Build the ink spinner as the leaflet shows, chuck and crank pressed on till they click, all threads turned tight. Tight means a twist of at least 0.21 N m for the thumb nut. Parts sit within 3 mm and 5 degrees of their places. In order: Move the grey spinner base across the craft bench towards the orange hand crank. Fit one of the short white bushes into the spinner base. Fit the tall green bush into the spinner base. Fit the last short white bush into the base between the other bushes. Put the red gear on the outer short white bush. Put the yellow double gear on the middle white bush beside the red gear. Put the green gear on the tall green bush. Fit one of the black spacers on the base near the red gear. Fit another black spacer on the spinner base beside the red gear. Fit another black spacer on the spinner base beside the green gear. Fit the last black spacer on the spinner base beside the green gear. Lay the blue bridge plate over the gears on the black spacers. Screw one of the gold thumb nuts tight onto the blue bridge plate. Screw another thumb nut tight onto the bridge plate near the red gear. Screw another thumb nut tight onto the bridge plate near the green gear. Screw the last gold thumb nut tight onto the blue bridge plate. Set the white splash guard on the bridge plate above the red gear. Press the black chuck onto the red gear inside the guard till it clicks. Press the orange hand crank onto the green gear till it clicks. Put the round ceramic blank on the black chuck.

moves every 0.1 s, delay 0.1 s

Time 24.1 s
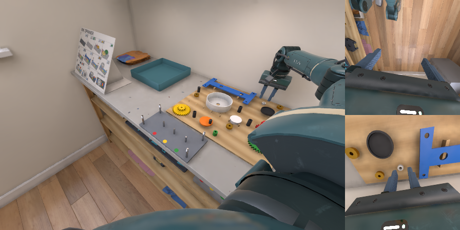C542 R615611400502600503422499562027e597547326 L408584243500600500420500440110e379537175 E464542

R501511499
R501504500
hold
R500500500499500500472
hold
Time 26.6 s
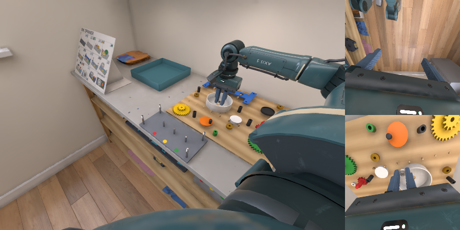C542 R544600377501600500424500566016e597545326 L408584243500600500420500440110e379537175 E464542

R441500482e474500523
R441501482e469501525
R441500482e465501524
R441499482e462501523
R441500482
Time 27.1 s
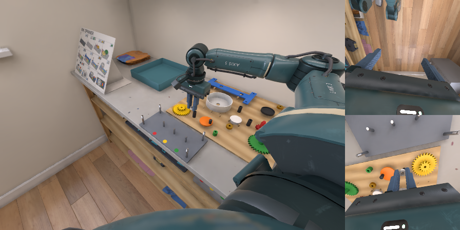C542 R517601368501600499425501566016e584546336 L408585243500600500420500440110e379537174 E464542

R444500483
R453500485
R465500488
R481500494
R494500498
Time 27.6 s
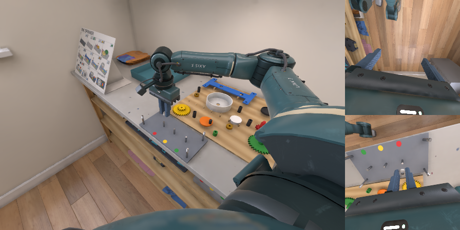C542 R491601359501600499425501566016e564547344 L408585243500600500420500440110e379537175 E464542

hold
hold
hold
hold
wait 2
R501507500
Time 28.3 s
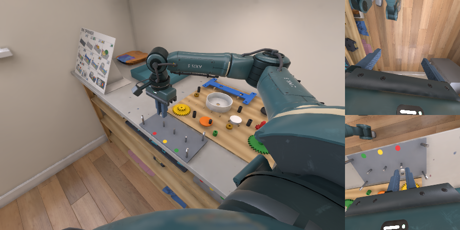C542 R489601359500600499424501566016e563547345 L408585243500600500420500440110e379537174 E464542

R503514499
R503518498
R502517499
R501511500
hold
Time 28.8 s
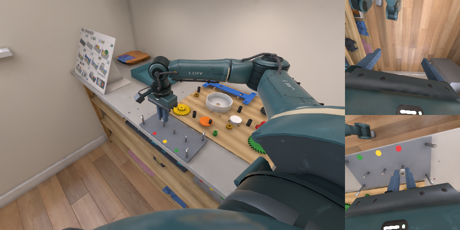C542 R490608358500600499424501566016e564550344 L408585243500600500420500440110e379537174 E464542

R500500500
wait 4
R500501500
R500503500
R500505500
R500505500
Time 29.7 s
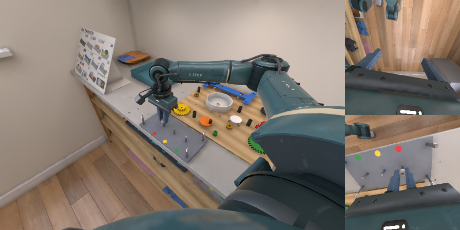C542 R491609358500600499425501566016e564550344 L408585243500600500420500440110e379537175 E464542

R500505500
R500506500
R500506500
R500506500
R500505500
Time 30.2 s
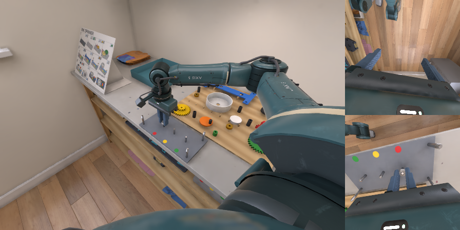C542 R491612358500600499425501566016e564551344 L408585243500600500420500440110e379537174 E464542

R500505500
R500505500
R500506500
R500506500
R500506500
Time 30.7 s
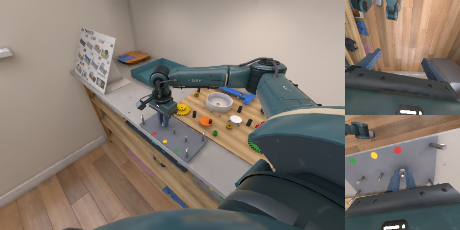C542 R491615358500600499425501566016e563552344 L408585243500600500420500440110e379537174 E464542

R500505500
R500505500
R500504500
hold
hold
R500500500
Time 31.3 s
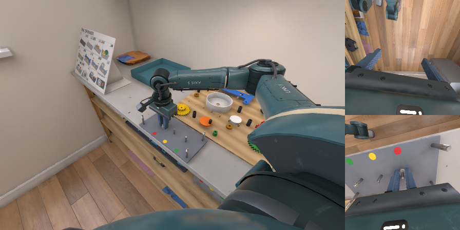C542 R490617358500600499425501566016e563553344 L408585243500600500420500440110e379537175 E464542

hold
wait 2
R500500500500500500510
R500500500500500500509
hold
hold
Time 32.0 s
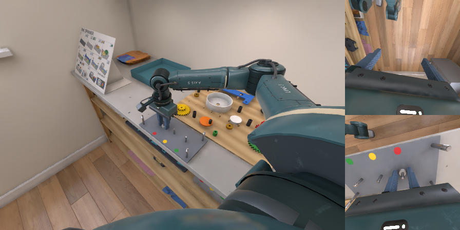C542 R491617358500600499425501566025e563553344 L408585243500600500420500440110e379537174 E464542

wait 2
R500489500
R502476501
R509462502
R520457503499500500503
R534465505
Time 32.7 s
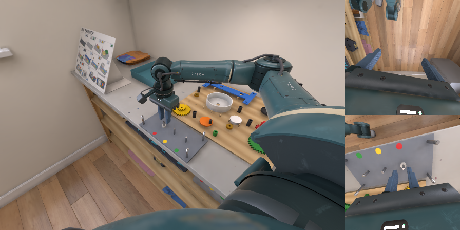C542 R493605359500600499424501566027e565550344 L408585243500600500420500440110e379537174 E464542

R547479506500500500500
R555491503
R557497497
R555500487
R553501480
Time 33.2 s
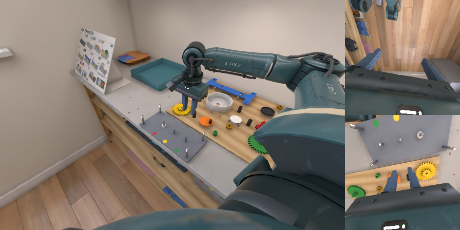C542 R519597359500600500425500566028e586546335 L408585243500600500420500440110e379537174 E464542

R550502475
R546505473
R533512479
R520519488
R509515495
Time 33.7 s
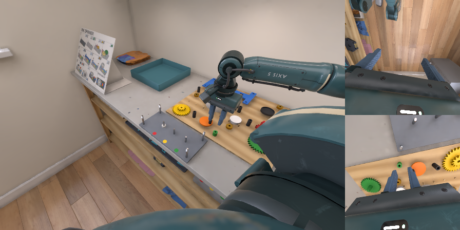C542 R541601348500600500424500566028e607544315 L408585243500600500420500440110e379537175 E464542

hold
R500501500
hold
hold
hold
hold
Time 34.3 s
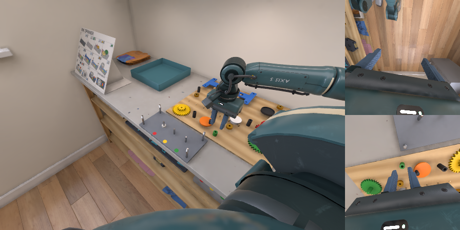C542 R542604347500600499425501566028e608543313 L408585243500600500420500440110e379537174 E464542

hold
R500509500500501500500
R500518500
R501525500
R501526500
R501521499
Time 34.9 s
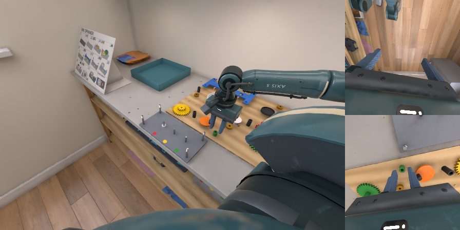C542 R542611347500600499425501566028e608543313 L408585243500600500420500440110e379537175 E464542

R500514500
R500507500
hold
hold
R500500500500500500472
hold
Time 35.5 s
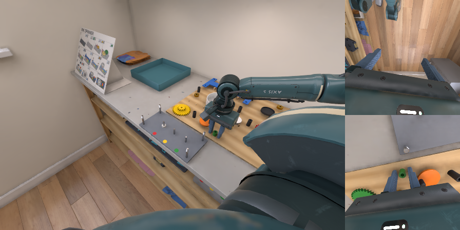C542 R542616347500600499425501566028e607544314 L408585243500600500420500440110e379537174 E464542

hold
hold
hold
hold
R499489500
R496478501
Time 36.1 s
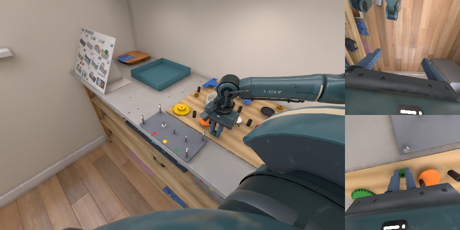C542 R542616347500600499425501566016e607544314 L408585243500600500420500440110e379537174 E464542

R484473505
R469476508
R457485505
R452495497500501500500e468505535
R454500484e469504530
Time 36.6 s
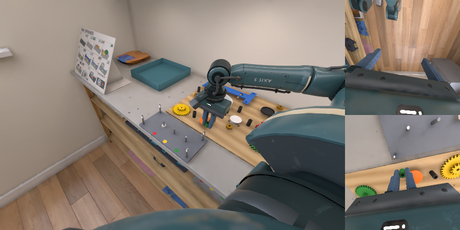C542 R529605349500600499425501566016e597546326 L408585243500600500420500440110e379537175 E464542

R461501474e475503522
R472503474e481504515
R481505481e485502511
R491505490
R497503497
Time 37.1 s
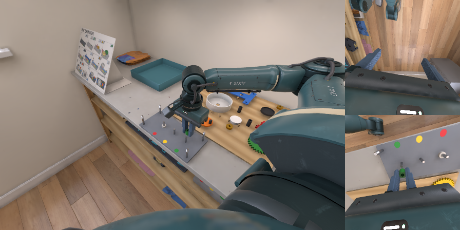C542 R514607339500600499426501567016e588548333 L408585243500600500420500440110e379537175 E464542

hold
R500501500
hold
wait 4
R501499500
hold
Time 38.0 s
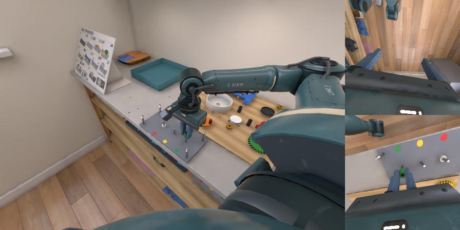C542 R513607338500600499426501567016e587547334 L408585243500600500420500440110e379537175 E464542

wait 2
R500501500
R500503500
R501504500
R501505500500500501500
R500505500
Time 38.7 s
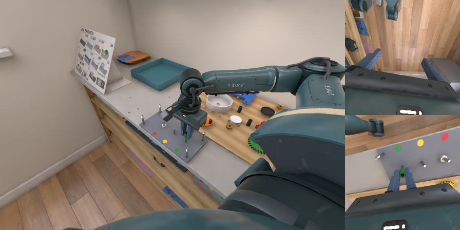C542 R513608338500600499426501567016e588548333 L408585243500600500420500440110e379537175 E464542

R500506500
R500507500
R500500500
hold
hold
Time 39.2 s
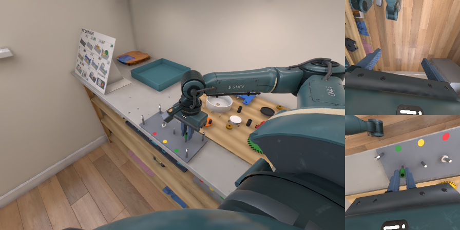C542 R513609338499600499426500567016e588548334 L408585244500600500420500440110e379537175 E464542

hold
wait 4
R500499500
R499499500
R498499499
hold
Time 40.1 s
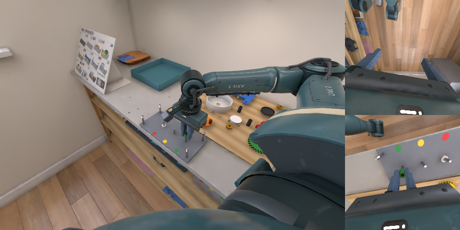C542 R513609338499600499426500567016e588548333 L408584243500600500420500440110e379537175 E464542

R500501500
R500503500
R500504500500500499500
R500505500
R500506500
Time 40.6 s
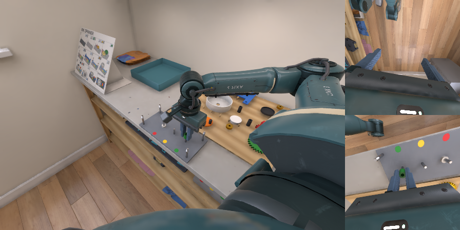C542 R513610338500600499426500567016e587548334 L408585243500600500420500440110e379537175 E464542

R500506500
R500505500
R500505500
R500505500
R500505500
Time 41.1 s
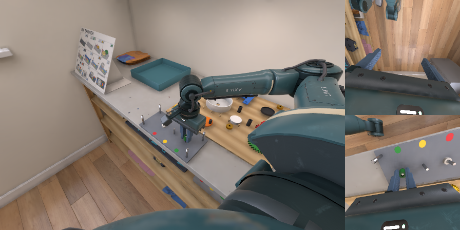C542 R513613338500600499426501567016e587549334 L408585243500600500420500440110e379537175 E464542

R500505500
R500506500
R500506500
R500505500
R500504500
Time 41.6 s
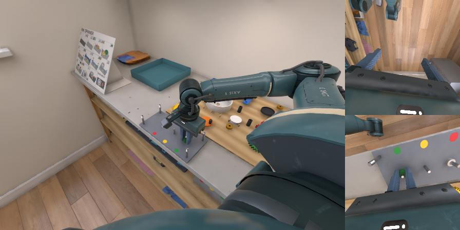C542 R513616338500600499426501567016e587550334 L408585243500600500420500440110e379537174 E464542

hold
hold
R500500500500500500510
R500500500500500500509
hold
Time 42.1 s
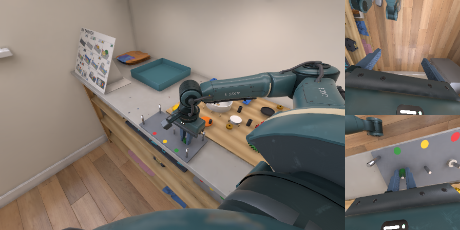C542 R513616338500600499426501567021e586550334 L408585243500600500420500440110e379537175 E464542

hold
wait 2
R501487500
R504473500500502500500
R517464502500506500500
R533465504500511500503
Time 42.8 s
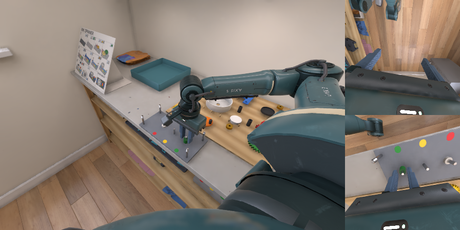C542 R513611338500600499426500568025e588549333 L408585243500600500420500440110e379537174 E464542

R548478503500515500500
R557492502500518500500
R561499499499520500500
R561500497499520500500
R561500495500520500500e531497440
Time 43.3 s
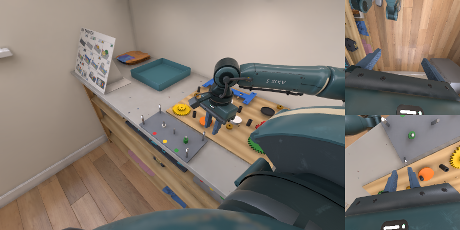C542 R538601339499600499448500585028e608543313 L408585243500600500420500440110e379537174 E464542

R561501495500520499500
R561501499500519499500
R561500503500517499500
R560500508500515500500
R559500513500514500500e503499475
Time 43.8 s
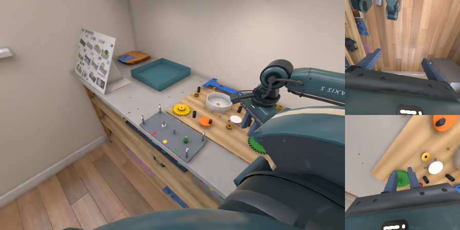C542 R569601339499600500480500598028e620541284 L408585243500600500420500440110e379537175 E464542

R558500518500513499500e502502485
R556501519500511499500e500502496
R545504516500508499500e500501500
R533506512500506499500
R517505507
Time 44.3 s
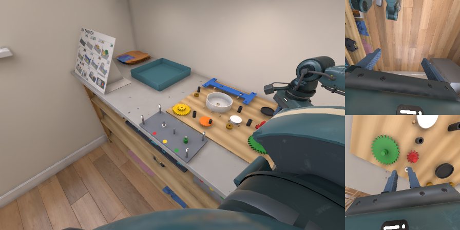C542 R598602347499600499501501600028e621541276 L408584243500600500420500440110e379537174 E464542

R505503503500501500500
hold
hold
hold
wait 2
R500509500
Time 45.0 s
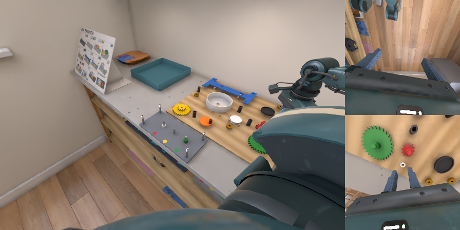C542 R602603349499600499504501600028e621541277 L408584243500600500420500440110e379537175 E464542

R500519500
R500526500
R500527500
R500522500e500504503
R500515500500501500500e500504502
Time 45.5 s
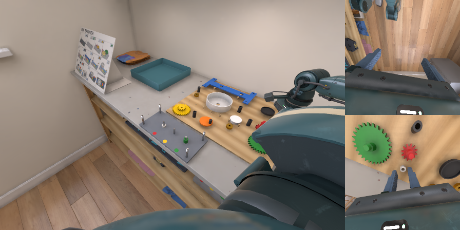C542 R602613349499600499504501600028e621541279 L408584243500600500420500440110e379537175 E464542

R500507501e500503502
hold
R500500500
R500500499500500500472
hold
